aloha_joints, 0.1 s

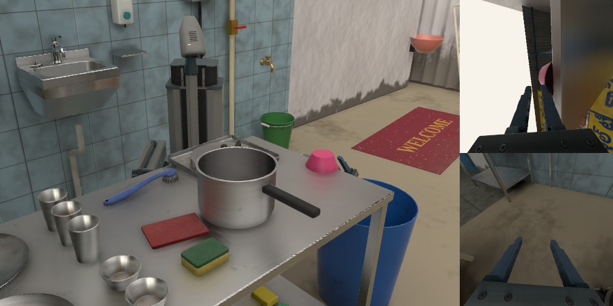R joints -1 11 15 -52 -90 -72, 482 -346 473, 2 -79 -62, -96 16 -24, 60. L joints 58 104 104 141 -99 10, 476 581 801, 45 -46 77, 54 -54 -64, 20. Torso joints 130. Camera 1864 273 1455, -91 -5 -41, -5 100 0
[1.021, 0.104, 0.104, 2.458, -1.724, 0.179, 0.25, -0.026, 0.011, 0.015, -0.907, -1.567, -1.264, 0.75, 0.130]

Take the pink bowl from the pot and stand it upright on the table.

[1.015, 0.104, 0.104, 2.457, -1.720, 0.175, 0.25, -0.026, 0.011, 0.015, -0.907, -1.567, -1.264, 0.75, 0.130]
